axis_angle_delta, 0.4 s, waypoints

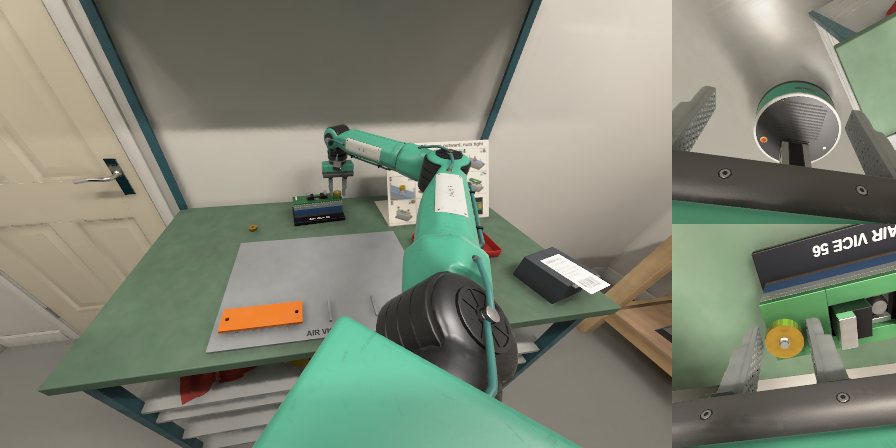R 508 -742 97, 0 0 -100, 76 65 -1, 37. L 671 208 326, 0 0 -100, 0 -100 0, 110. Base. Head -58 36. Camera 102 -77 509, 43 -69 -59, -85 -53 0

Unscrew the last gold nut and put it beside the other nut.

right position: 0.0 0.0 0.1; rotation: 0.00 0.00 -1.00 51.6
left position: 0.0 0.0 0.0; rotation: -0.70 -0.69 0.20 0.1
base: 0.0 0.0 0.0
